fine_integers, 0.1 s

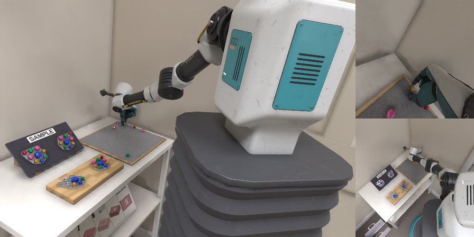R 220 -767 25, 0 0 -100, -34 -94 0, 11, tips 15 29 124, 16 65 126, 6 43 75, -10 40 67, -21 39 60. Base. Camera 316 467 591, -27 -88 -38, -96 23 15
22001,-76731,2534,-30912,5413,-50,1085,1517,2858,12444,1567,6538,12583,646,4348,7473,-993,4014,6658,-2147,3920,6012,0,0,0

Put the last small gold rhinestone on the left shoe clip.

21913,-76722,2521,-30918,5420,-42,491,1517,3358,12294,1567,5938,12433,646,4348,7323,-993,4014,6508,-2147,3920,5862,4,-1,2
